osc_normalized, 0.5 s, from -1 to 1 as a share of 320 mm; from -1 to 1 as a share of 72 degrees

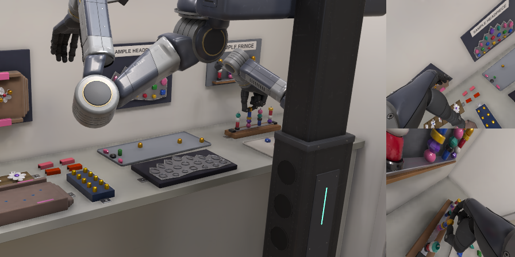R 449 -296 900, 1 -5 -100, 19 -98 5, 4, tips 17 33 106, 19 59 108, 7 45 63, -10 43 56, -22 41 51. L 355 401 1149, 0 0 -100, -100 0 0, 96, tips 15 12 123, 21 -106 124, 4 -106 125, -13 -107 122, -28 -104 102. Base. Camera -941 947 1434, 77 -55 -31, -57 -82 6

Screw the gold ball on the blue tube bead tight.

[0.005, -0.003, -0.003, 0.008, 0.004, 0.446, 0.77, -0.007, -0.027, 0.005, -0.003, 0.034, 0.006, 0.000, -0.002, 0.005, 0.000, -0.002, 0.003, -0.001, 0.000, 0.004, 0.000, 0.000, 0.000, 0.000, 0.000, 0.000, -1.00, 0.000, 0.000, 0.000, 0.000, 0.000, 0.000, 0.000, 0.000, 0.000, 0.000, 0.000, 0.000, 0.000, 0.000, 0.000, 0.000, 0.000, 0.000]
